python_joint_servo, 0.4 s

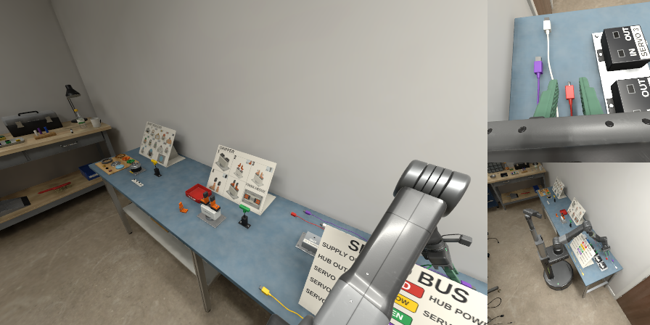R joints 15 64 74 -62 51 -58, 635 -349 84, -4 -70 -71, -100 5 1, 28. Torso joints 538. Base. Camera -93 51 755, 71 50 -50, 58 -82 0
arm.servo_j([0.267, 1.110, 1.289, -1.078, 0.897, -1.018])
arm.gripper.move(0.028)
torso.move(0.538)
base.move(0.000, 0.000, 0.000)

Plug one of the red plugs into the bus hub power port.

arm.servo_j([0.282, 1.197, 1.267, -1.139, 0.865, -0.936])
